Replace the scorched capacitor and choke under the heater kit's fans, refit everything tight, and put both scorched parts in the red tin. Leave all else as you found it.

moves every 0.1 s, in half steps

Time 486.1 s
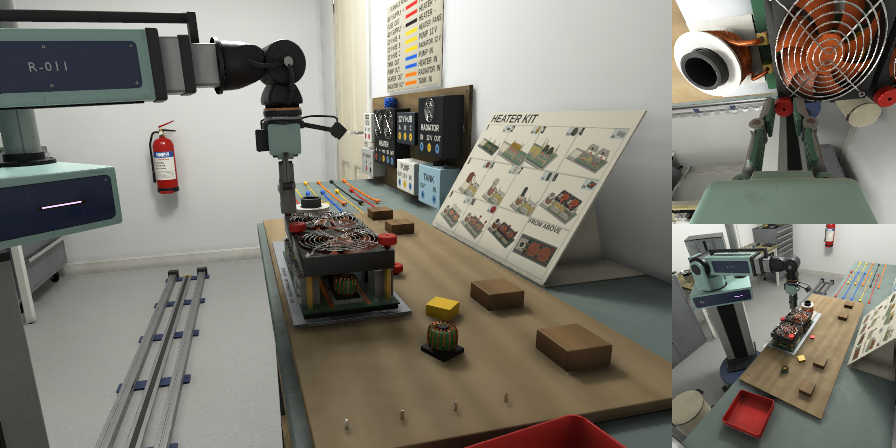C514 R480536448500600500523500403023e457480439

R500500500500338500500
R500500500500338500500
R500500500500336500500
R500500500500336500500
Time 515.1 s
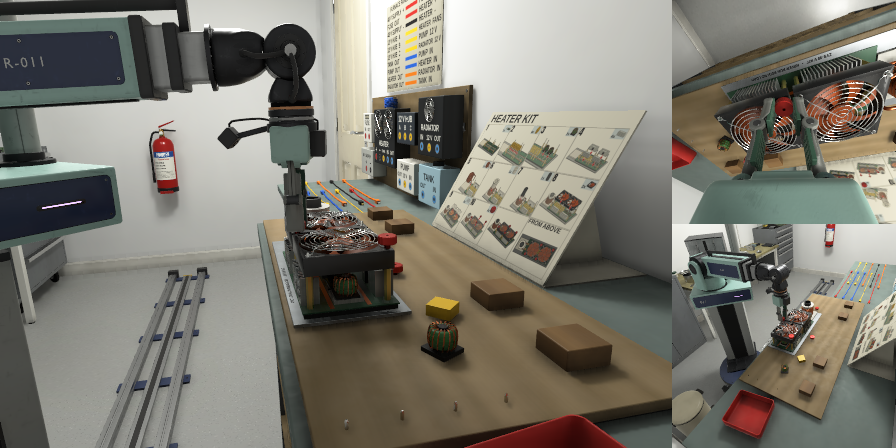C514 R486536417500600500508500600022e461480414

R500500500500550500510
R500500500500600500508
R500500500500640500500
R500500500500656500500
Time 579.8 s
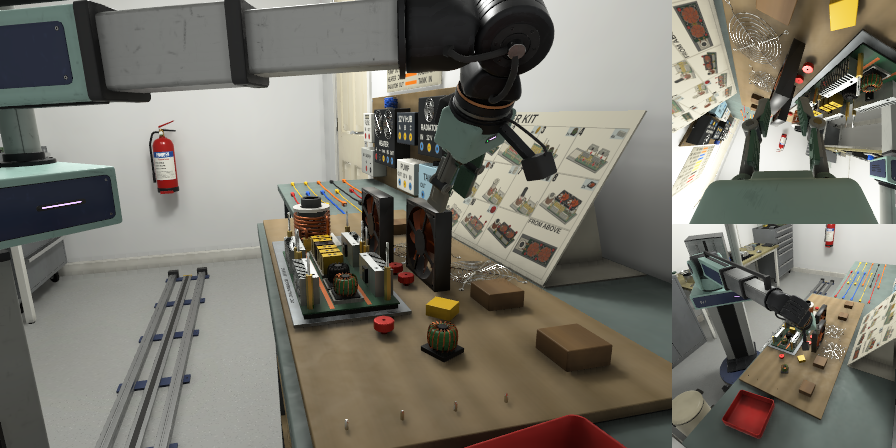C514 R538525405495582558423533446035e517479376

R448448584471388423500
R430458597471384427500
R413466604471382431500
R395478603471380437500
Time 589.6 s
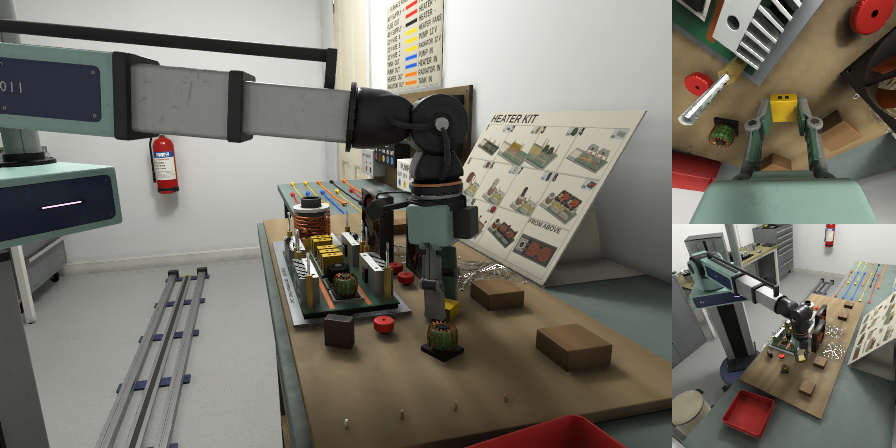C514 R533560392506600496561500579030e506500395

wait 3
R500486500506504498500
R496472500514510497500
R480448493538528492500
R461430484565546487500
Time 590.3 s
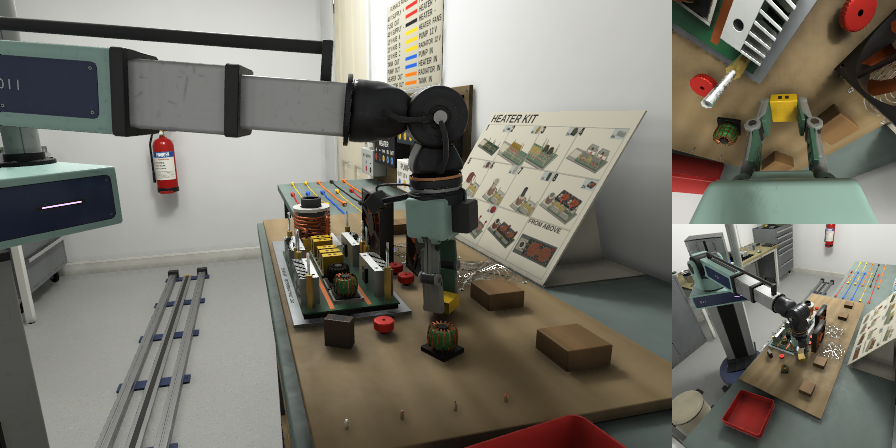C514 R533557392507600503565493576030e504497392

R431422469587562486500
R408424454601574486500
R391438437609580489500
R381452423610584493500
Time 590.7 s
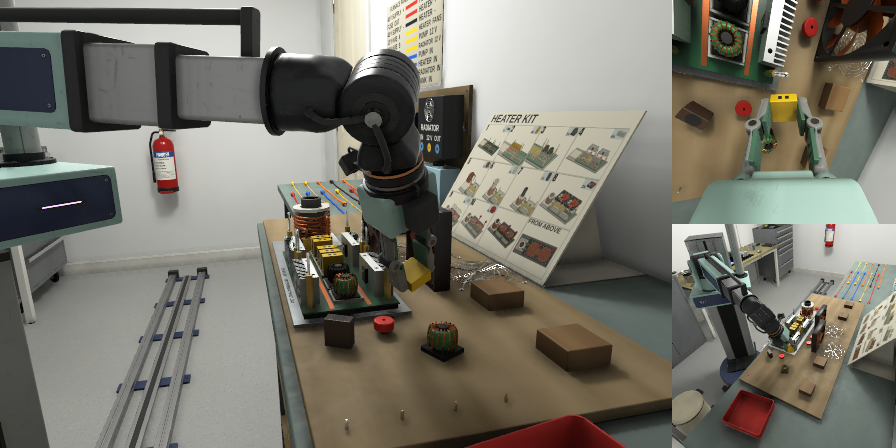C514 R522546387520589540583462542030e483494366

R382474409612586495500
R390494399612586499500
R407522396610584501500
R422544400608578503500
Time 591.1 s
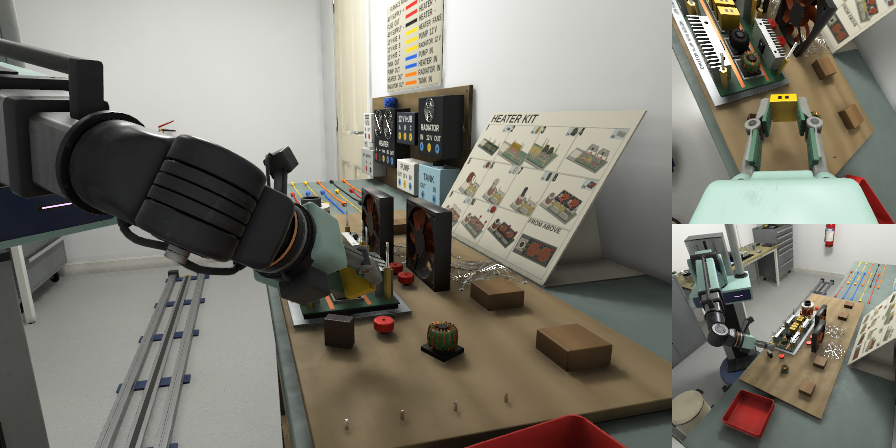C514 R504543372549553569586456473030e451510343

R444564417600568504500
R463576438590556504500
R480572463568540503500
R491562482548526502500
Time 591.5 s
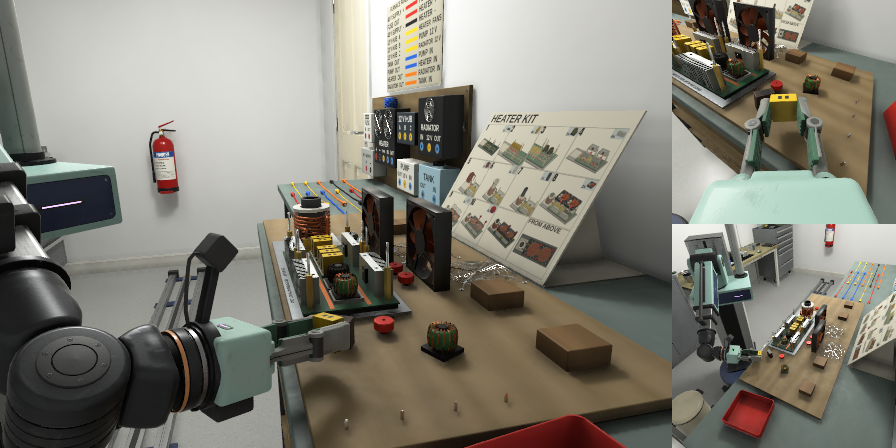C514 R495553359574516565567487427030e435535337

R496542492
R498524498
R500510498504502500500
R500504500
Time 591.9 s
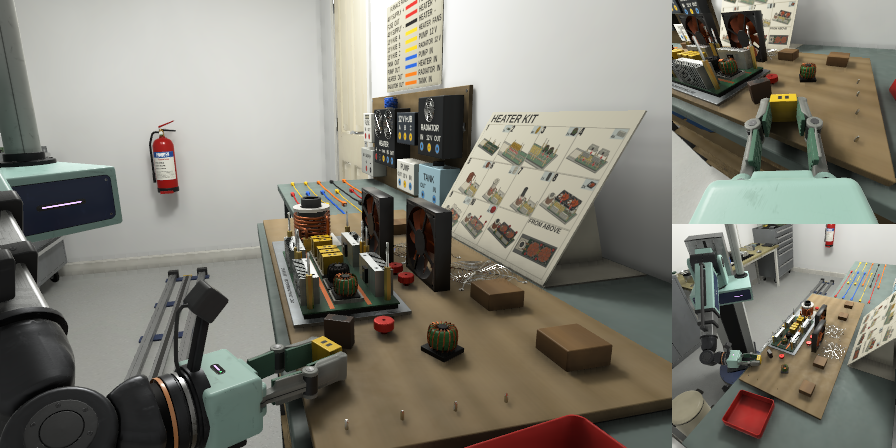C514 R494560358579507561561500421030e433542337

hold
hold
R500502500500500502511
hold
hold
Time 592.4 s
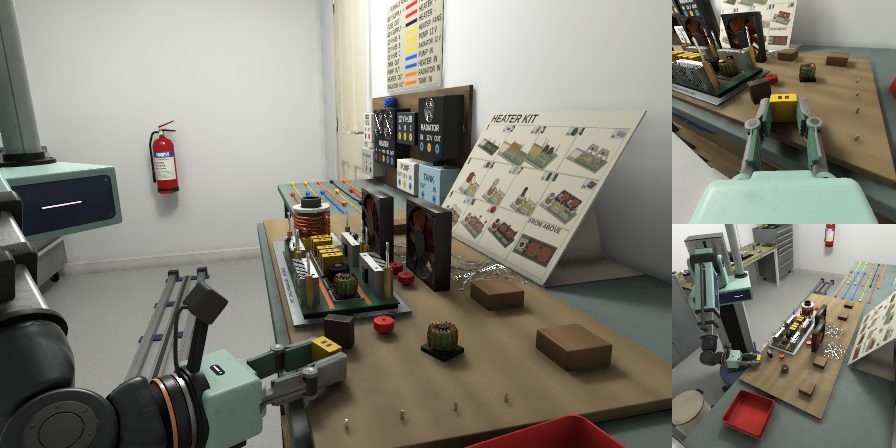C514 R494560358579506561561500420030e433543337

hold
hold
hold
R500498500494500506500
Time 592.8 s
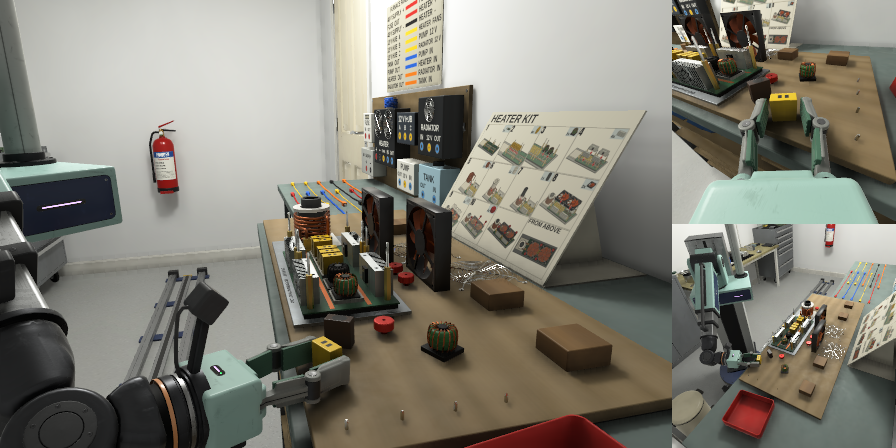C514 R494560358579507561561500421041e433543337

R500496500485500519500
R500494502472498535500
R500490502462498550500
R500490502453500560500
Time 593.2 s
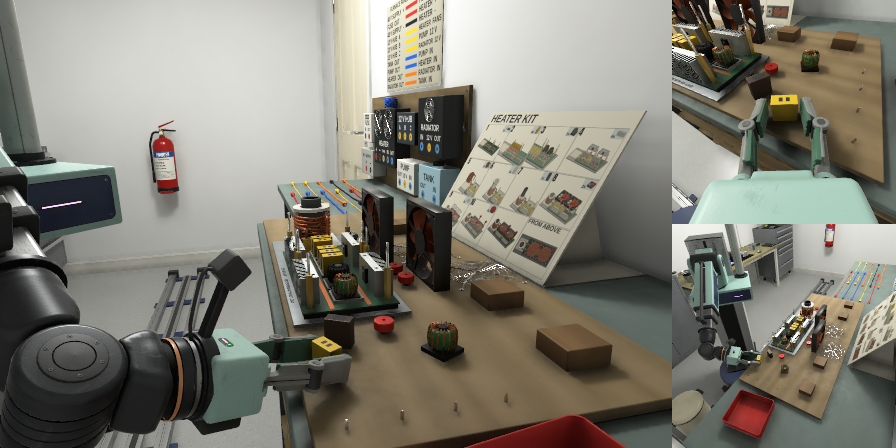C514 R494559358575531559562500421041e434533339

R500488502447500568500
R502488500443502574500
R504488500440502577500
R506488498438502577500
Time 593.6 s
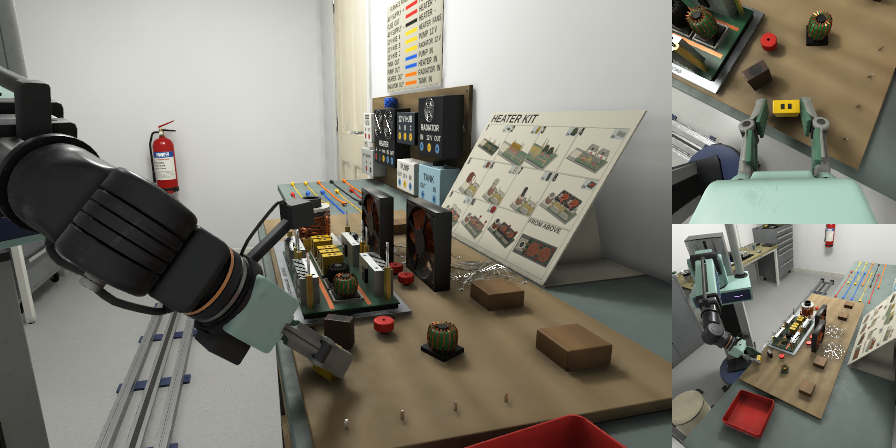C514 R494557359553574542562501421041e442511347

R506488498438502577500
R506490498441502573500
R506492498445502568500
R504492500453502558500
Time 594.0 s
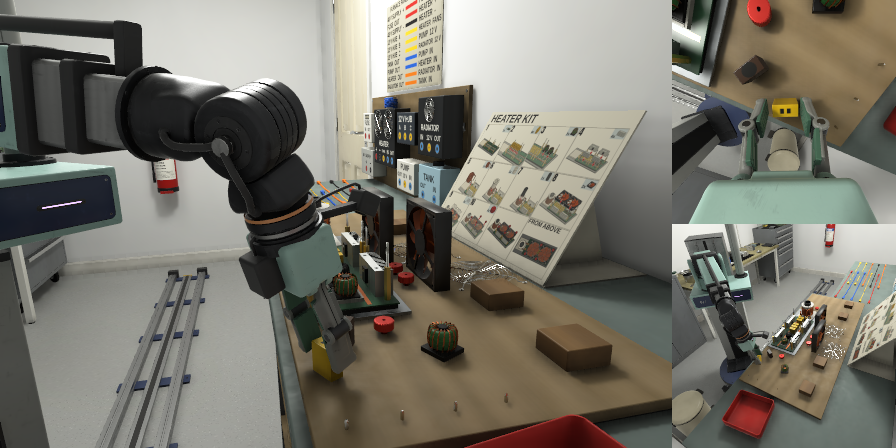C514 R495556359518597515561500421041e460498359

R504494500464502546500
R502496500475500533500
hold
R500500498494500508478
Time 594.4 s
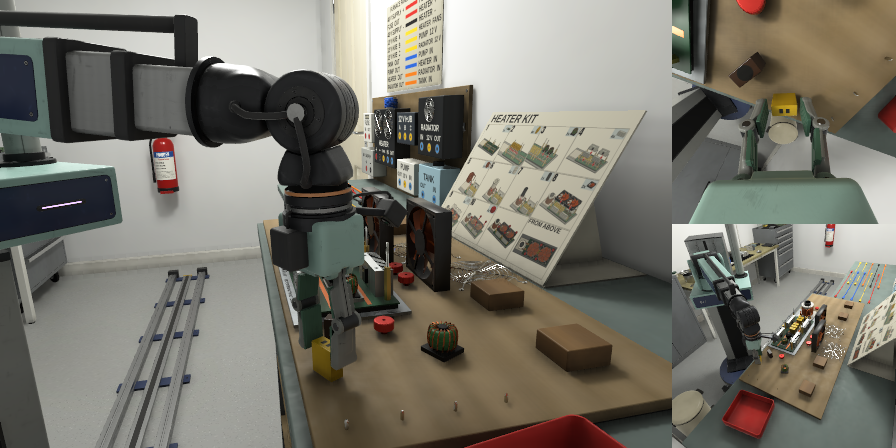C514 R496555359501600501561500421041e471496366

R500500500
hold
hold
hold
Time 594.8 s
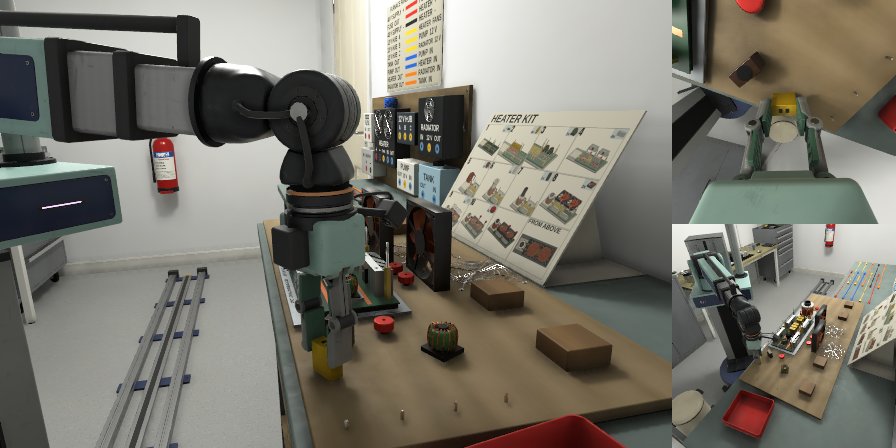C514 R496555359500600500561500421030e472496366

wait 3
R500486500
R500470506498498498500
R501444526498492494500
R502424552497484488500
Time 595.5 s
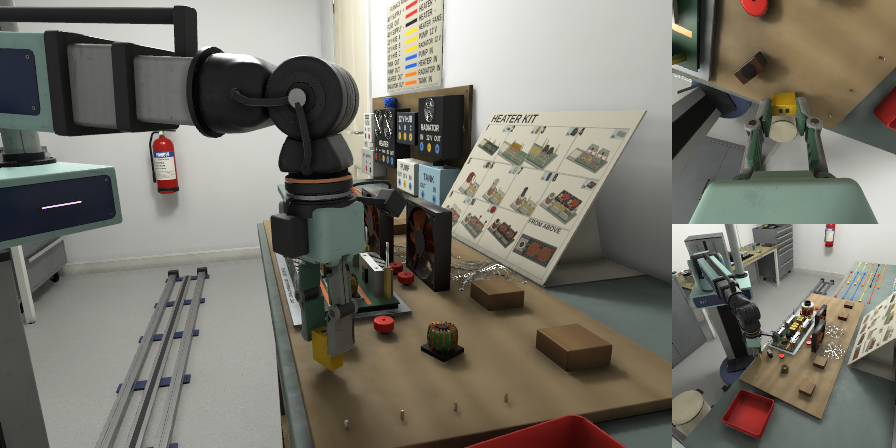C514 R496551360501600500562499421030e471492368

R504412582495476484500
R503408604495470482500
R503410620497464484500
R500416628497460486500
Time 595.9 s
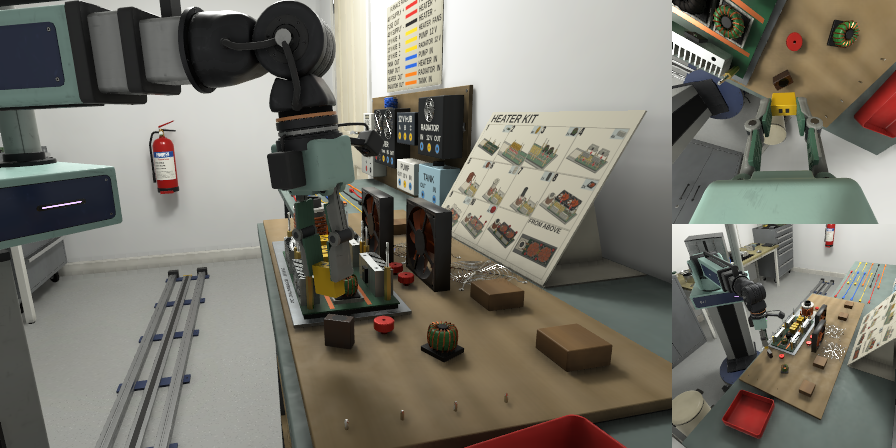C514 R496537375510599498572491432030e466481381

R500426636497456488500
R498434642498450490500
R495448648498444494500
R493460650498440496500
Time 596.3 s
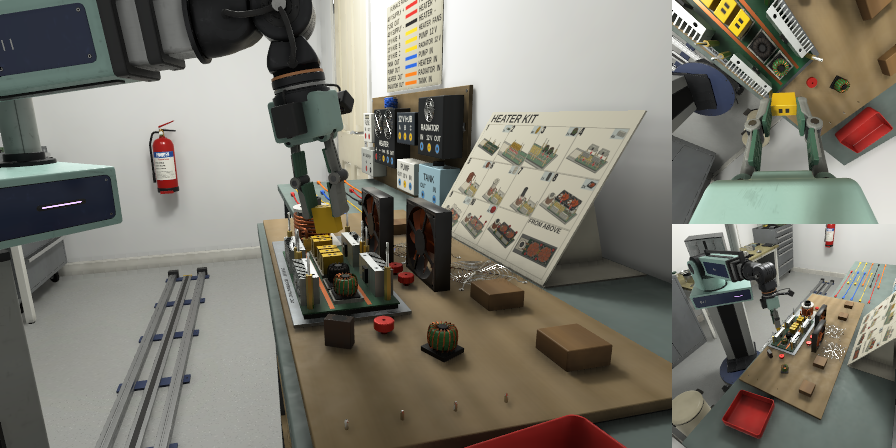C514 R496527394516599499585485450030e462472398

R493478654496436502500
R493498654496432508500
R497522648493432514500
R500544638493434518500
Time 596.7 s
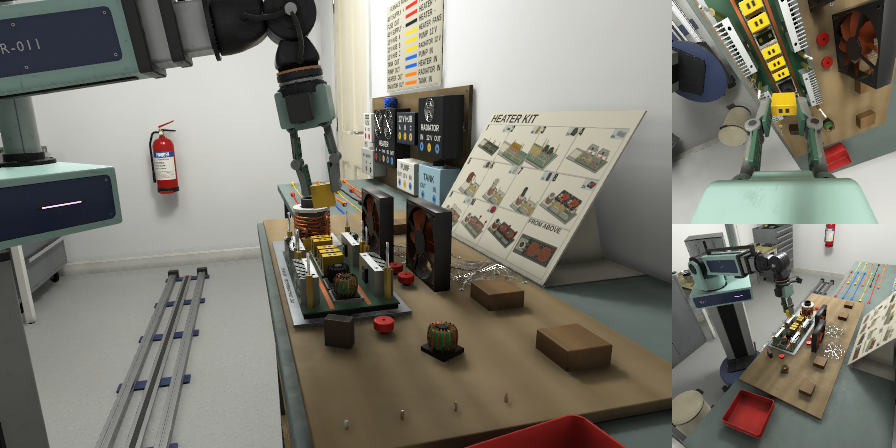C514 R495524422514599502598486488030e462471417

R501562610495442522500
R503572578495454522500
R502572544497470518500
R503566522
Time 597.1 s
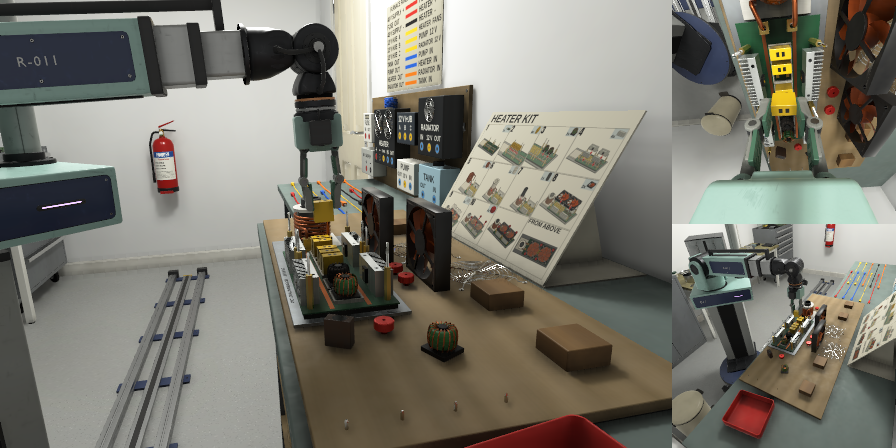C514 R495535436502600501599498516030e470479429

R502560508
R500558502
R500554500
R500548500
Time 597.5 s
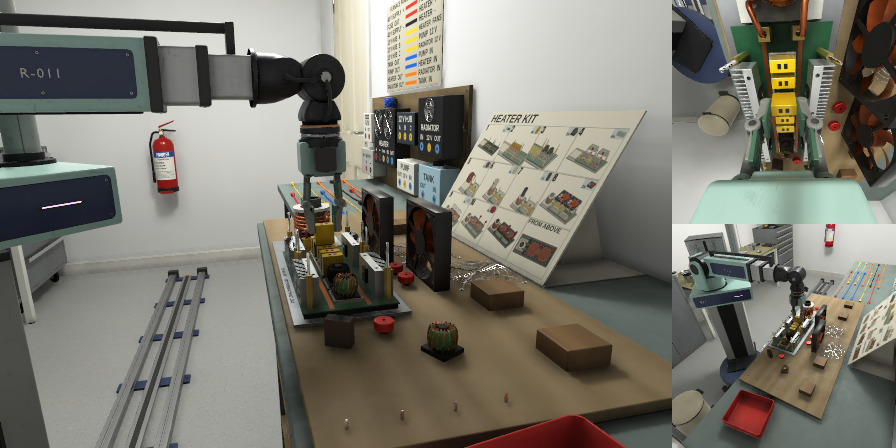C514 R495544438500600500598500518030e471486430

R500534500
R500520500
hold
hold
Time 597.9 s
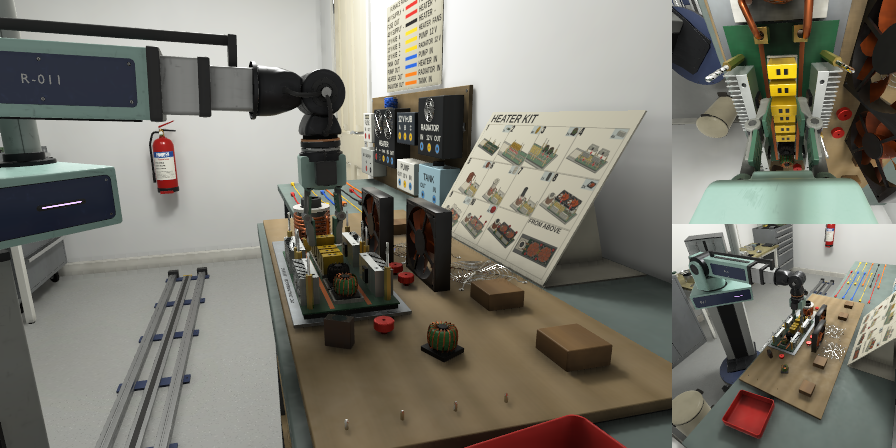C514 R495548438500600500598500518030e471490430

hold
hold
R500506500
R500512500
R500518500498498500500
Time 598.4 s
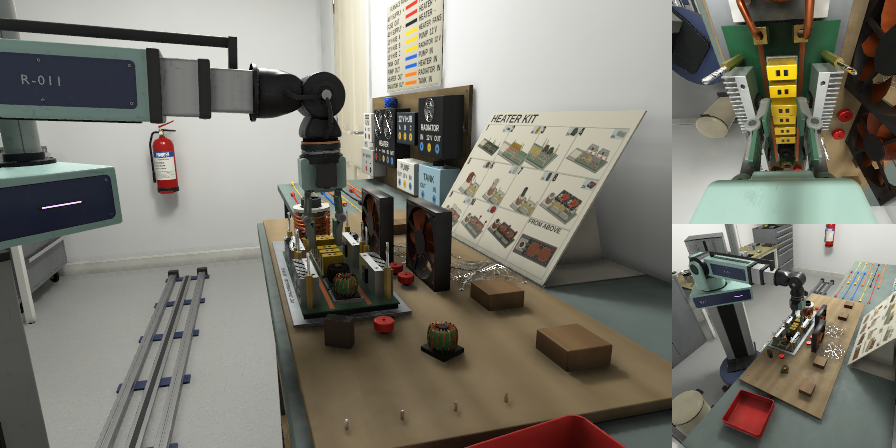C514 R495549438500600500598500518030e471491430

R500518500
R500514500
R500508500500500500500
R500508500
hold
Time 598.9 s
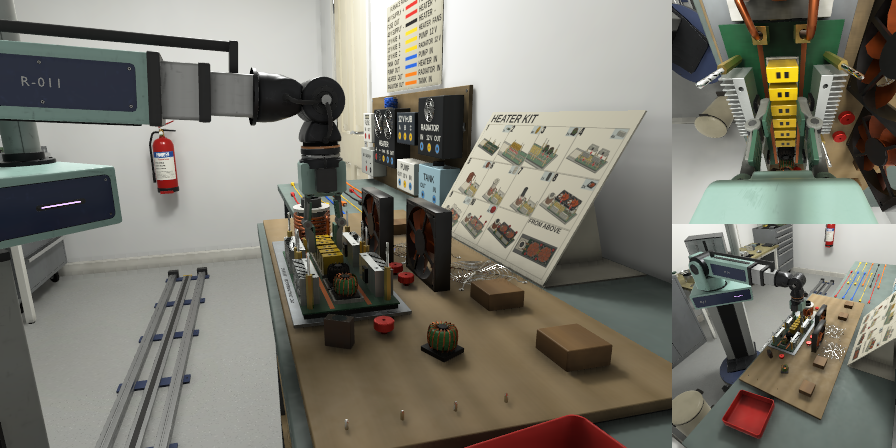C514 R495551438500600500598500519030e471492431

hold
R500514500
R500520500
R500528500
R500532500
R500534500
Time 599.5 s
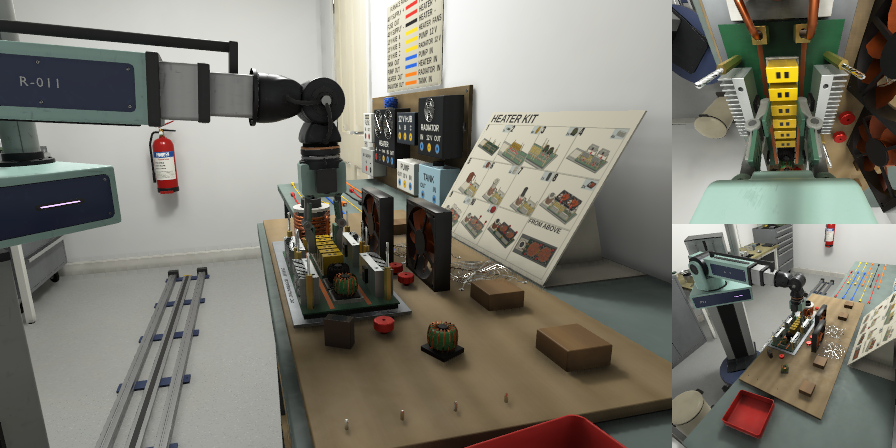C514 R495551437500600500598500519030e471493431

R500536500
hold
hold
R500528500
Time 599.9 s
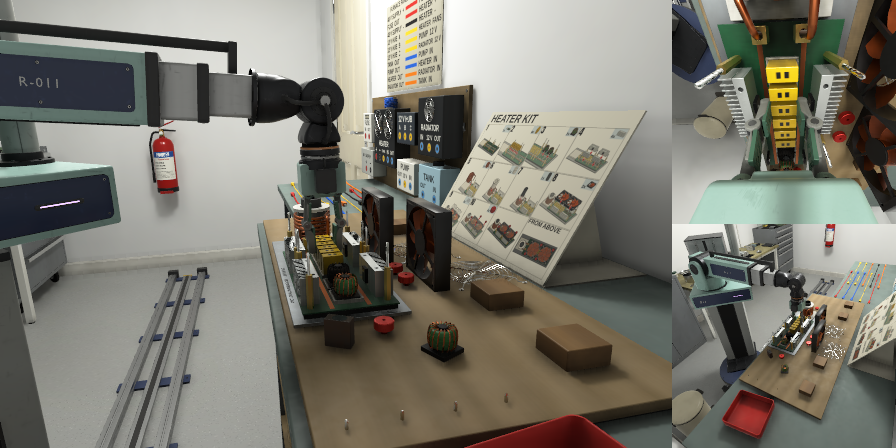C514 R495551437501600500598499519030e471493431

R504502500500500500500
hold
hold
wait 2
R504500500
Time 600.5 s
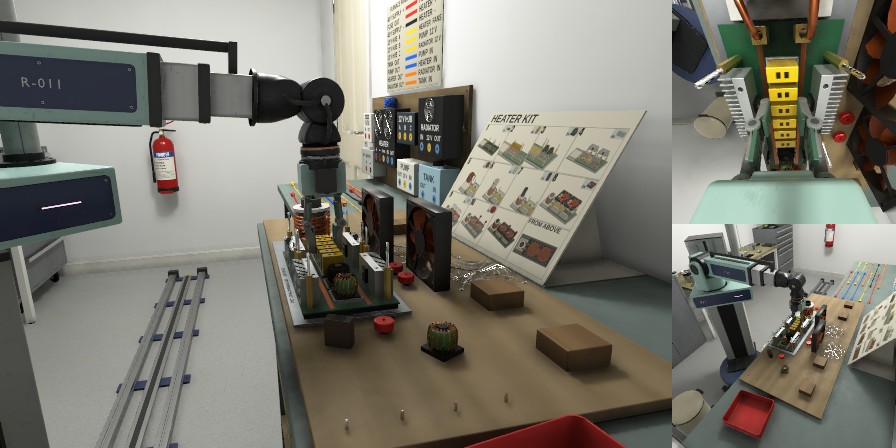C514 R495551437501600500598499519030e471492430

R504498500
hold
hold
hold
R500500500
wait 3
R500500500500500500510
R500500500500500500505
hold
hold
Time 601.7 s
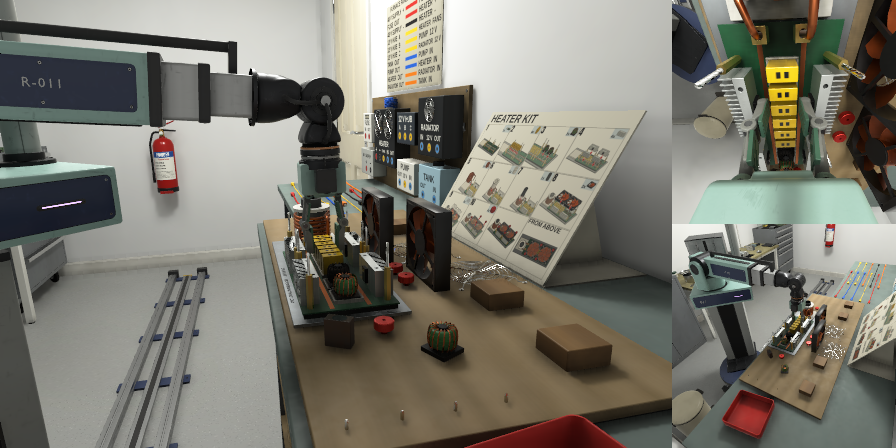C514 R495551437501600500598499519038e471492430

R500494500
R502480500
R504460498500500498500
R504438494502498494500
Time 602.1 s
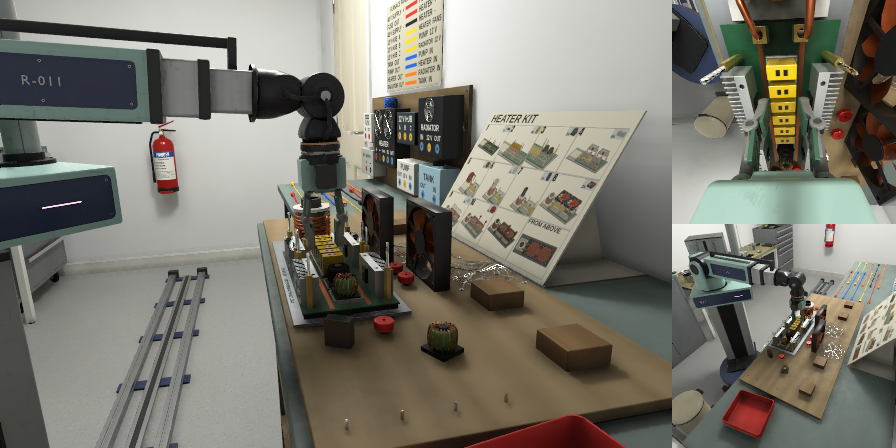C514 R495549437501600500598499519035e471490430

R507422482502500490500
R516412461503502486500
R525418437503504486500
R530440415
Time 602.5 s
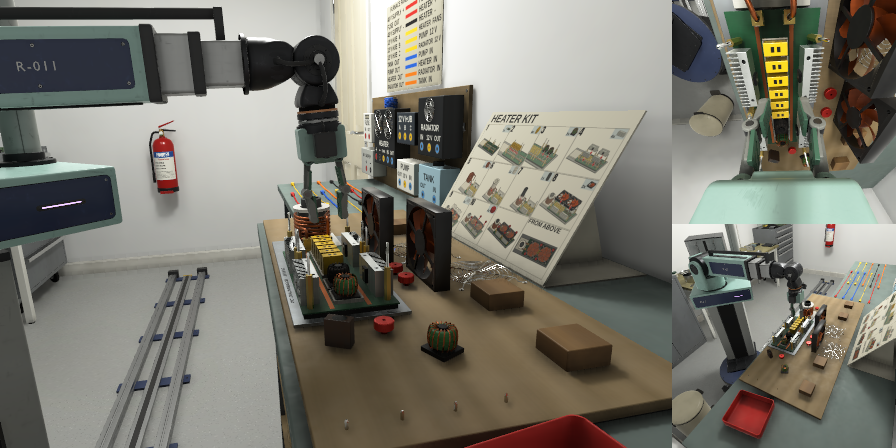C514 R498536433508600502598492518035e469480426

R526474403500504498500
R519514399498502506500
R508542406495500512500
R499558426495498516500
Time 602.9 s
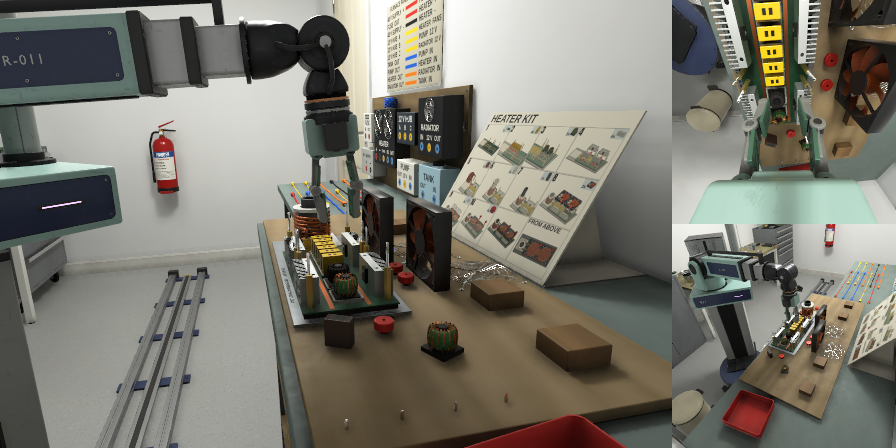C514 R501535417506600501598494517035e473479413

R496560450497498514500
R495556472498498510500
R497550488
R498546496
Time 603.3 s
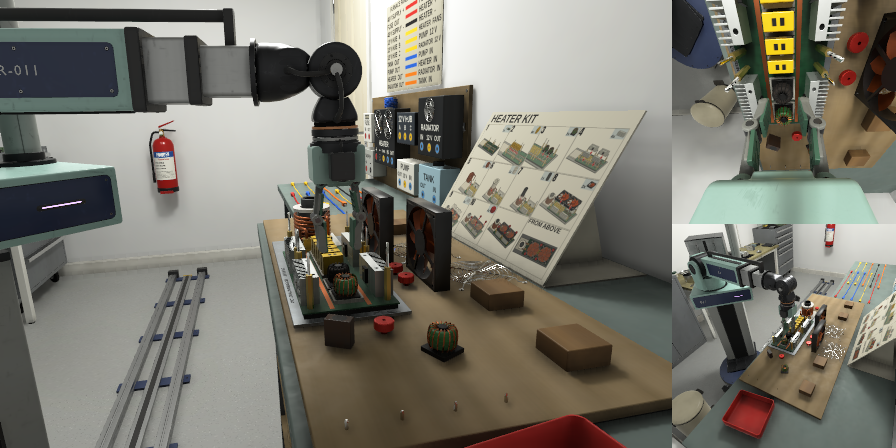C514 R501543411500600500598500518035e476486409

R500546500
R500544500
R500538500
R500526500
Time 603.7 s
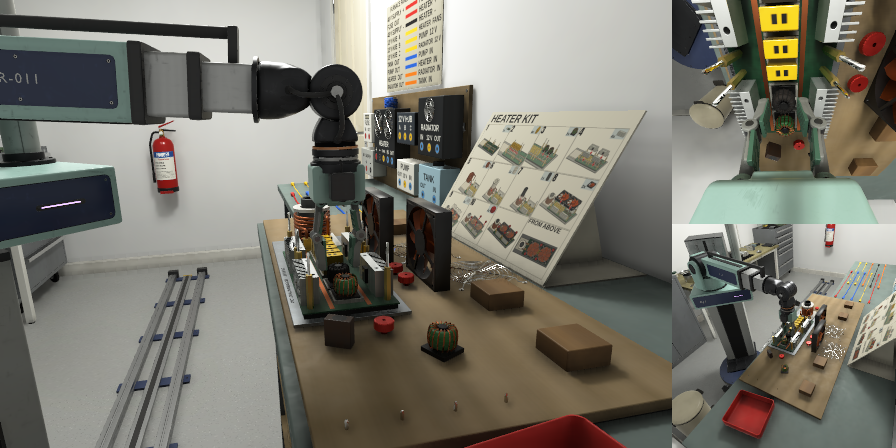C514 R500550410499600500598501518035e476491409

R504524500500500498483
hold
R500502500
hold
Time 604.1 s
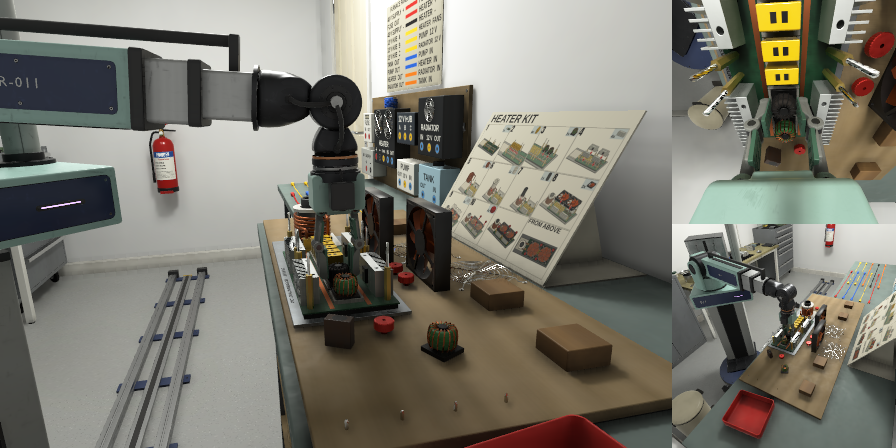C514 R500553410500600500598500518031e476493409

hold
hold
R502490500
R502480500
R502470500
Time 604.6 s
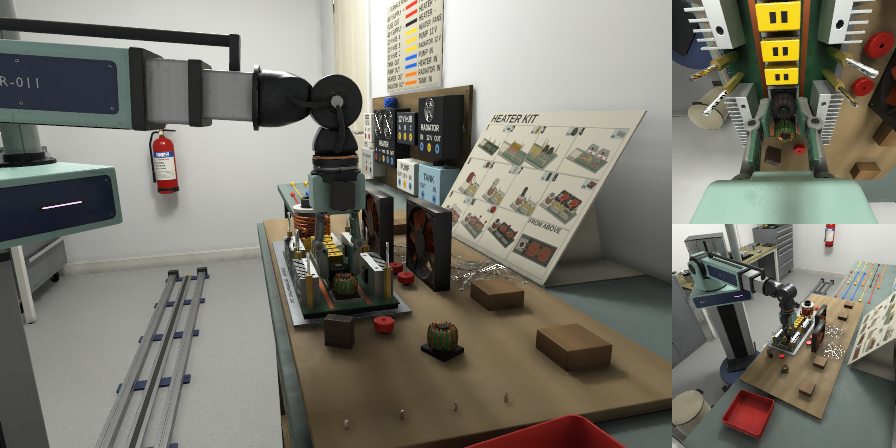C514 R500553410500600500598500518031e476493409

R502464500
R500474500
R500484500
R500492500
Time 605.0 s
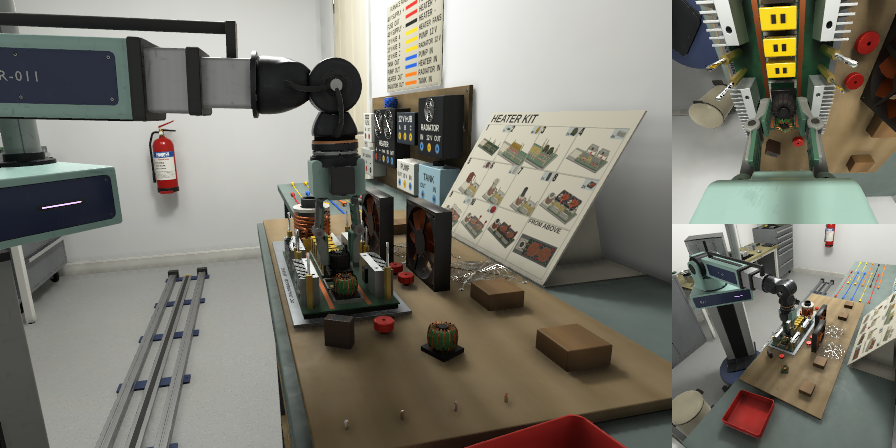C514 R500547410500600500598500518031e475489409

hold
hold
hold
R500486500
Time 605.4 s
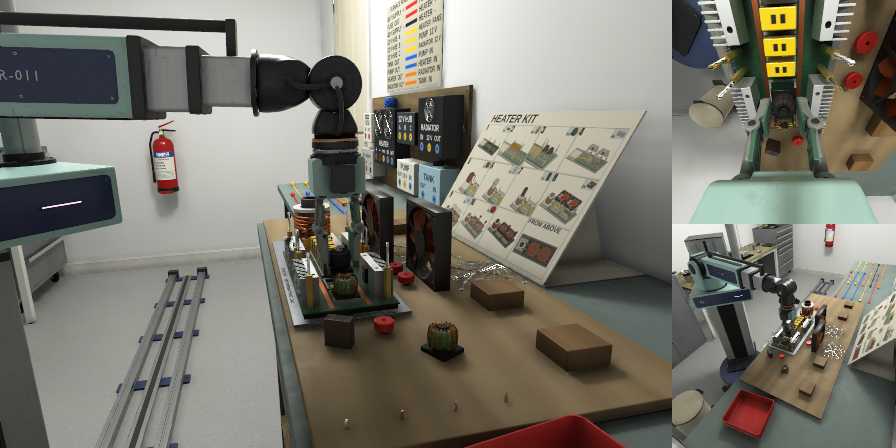C514 R501547410500600500598500518031e476489409

R502470500
R508448500500496496500
R520436499500490492500
R548436496501482488500
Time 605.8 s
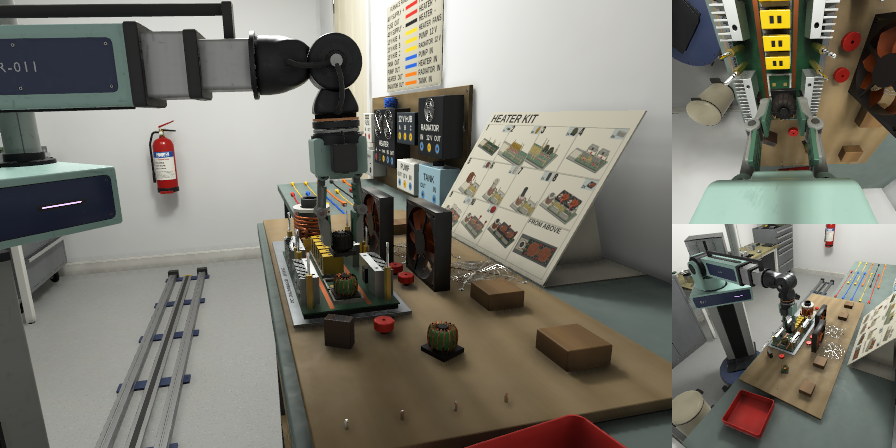C514 R502539410503600500598497521031e476483409

R579444489501472486500
R607462477499460488500
R626482462496450492500
R627506446494444496500
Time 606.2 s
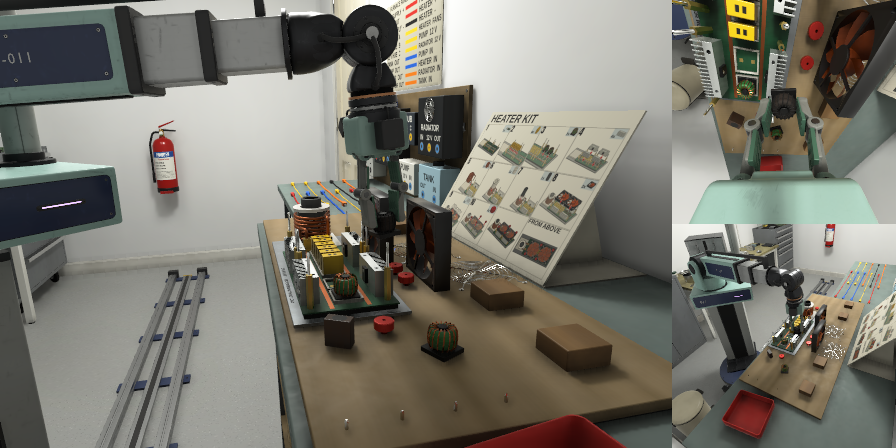C514 R519533407509600501590492542031e487478406

R619530431494444500500
R595560424494450504500
R570582421496460508500
R543594434497472512500
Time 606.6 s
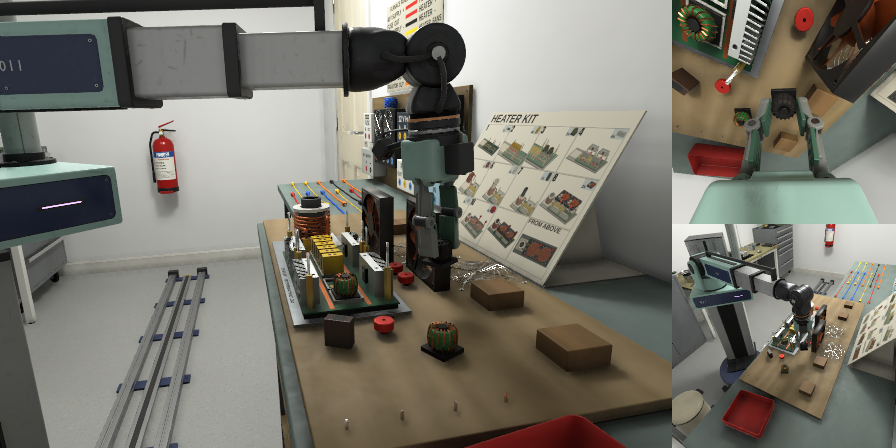C514 R534543395506600500576496565031e504484397

R524594449499482512500
R511580470500490510500
R503562484500494506500
R500540494
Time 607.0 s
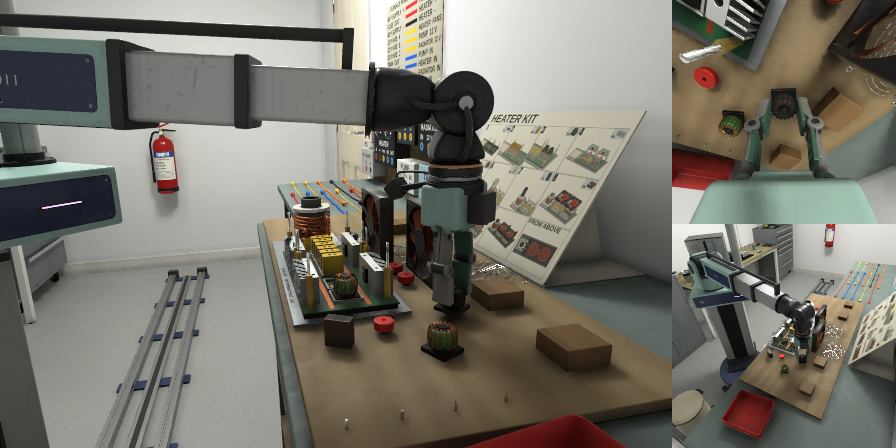C514 R536554390501600500572499569031e511495391

hold
R500508500500500502500
hold
hold
